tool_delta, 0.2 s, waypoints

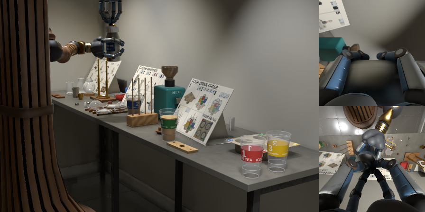R -283 28 2730, 1 100 -1, 24 0 97, 18, tips 0 -18 179, 20 0 179, 1 20 179, -18 0 178. L -215 183 2713, 100 -2 4, -4 -71 70, 39, tips 0 33 175, 25 2 173, -3 -26 173, -25 -2 172. Base. Camera 604, 0 19 98, 100 -1 0

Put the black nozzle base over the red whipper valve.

R501500500500501548485t501516491i476502486m499476486r521498487 L499501500500500500485t499475486i483483492m520518491r515520493 B500500500
